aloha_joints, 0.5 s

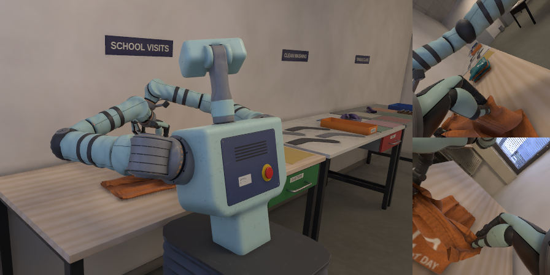R joints 101 46 -64 65 138 -95 -11, 618 -97 987, -3 -15 -99, 14 98 -15, 0, tips 14 33 106, 19 44 106, 3 41 106. L joints 91 38 -54 105 104 -68 22, 462 -93 987, 3 -20 -98, -15 97 -20, 0, tips 10 -29 105, 14 -42 105, 2 -41 106. Torso joints 165. Base. Camera -562 721 1336, 68 -69 -24, -70 -71 5
[1.580, 0.660, -0.942, 1.833, 1.812, -1.184, 0.385, 0.00, 0.010, -0.029, 0.105, 0.014, -0.042, 0.105, 0.002, -0.041, 0.106, 1.757, 0.802, -1.112, 1.139, 2.401, -1.661, -0.198, 0.00, 0.014, 0.033, 0.106, 0.019, 0.044, 0.106, 0.003, 0.041, 0.106, 0.165, 0.000, 0.000, 0.000]

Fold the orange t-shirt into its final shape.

[1.360, 0.833, -0.853, 1.968, 1.820, -1.094, 0.205, 0.00, 0.014, -0.048, 0.098, 0.016, -0.029, 0.100, 0.004, -0.034, 0.102, 1.801, 0.598, -1.172, 1.000, 2.309, -1.647, -0.149, 0.00, 0.014, 0.058, 0.097, 0.016, 0.030, 0.101, 0.004, 0.035, 0.103, 0.165, 0.000, 0.000, 0.000]
